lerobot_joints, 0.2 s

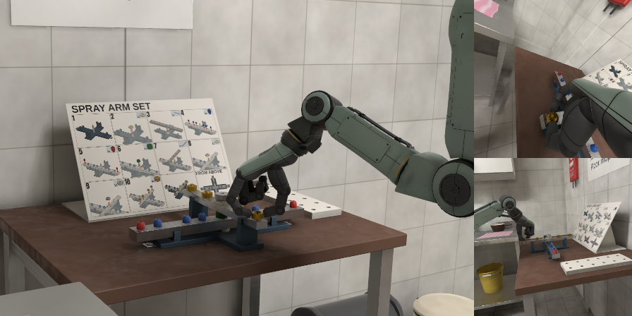R joints -14 -7 120 22 -82 -34, 449 183 77, 0 1 -100, 63 77 1, 11, tips 19 35 129, 29 75 131, 8 54 76, -14 51 67. Torso joints 753. Base. Camera -762 998 487, 83 -52 -19, -53 -85 3
{"j1.pos": -13.7, "j2.pos": -7.4, "j3.pos": 120.1, "j4.pos": 21.6, "j5.pos": -82.0, "j6.pos": -34.0, "grip.pos": 9, "thumb_x.pos": 19.1, "thumb_y.pos": 34.8, "thumb_z.pos": 128.6, "index_x.pos": 29.5, "index_y.pos": 75.3, "index_z.pos": 131.1, "middle_x.pos": 8.4, "middle_y.pos": 54.3, "middle_z.pos": 76.0, "ring_x.pos": -13.6, "ring_y.pos": 51.3, "ring_z.pos": 67.0, "t1.pos": 753.1, "forward.pos": 0.0, "left.pos": 0.0, "turn_left.pos": 0.0}

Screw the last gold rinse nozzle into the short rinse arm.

{"j1.pos": -14.0, "j2.pos": -6.9, "j3.pos": 120.1, "j4.pos": 22.8, "j5.pos": -83.7, "j6.pos": -36.0, "grip.pos": 15, "thumb_x.pos": 19.1, "thumb_y.pos": 29.8, "thumb_z.pos": 129.6, "index_x.pos": 29.5, "index_y.pos": 79.3, "index_z.pos": 131.1, "middle_x.pos": 8.4, "middle_y.pos": 53.8, "middle_z.pos": 76.2, "ring_x.pos": -13.6, "ring_y.pos": 51.4, "ring_z.pos": 67.5, "t1.pos": 753.2, "forward.pos": 0.0, "left.pos": 0.0, "turn_left.pos": 0.0}
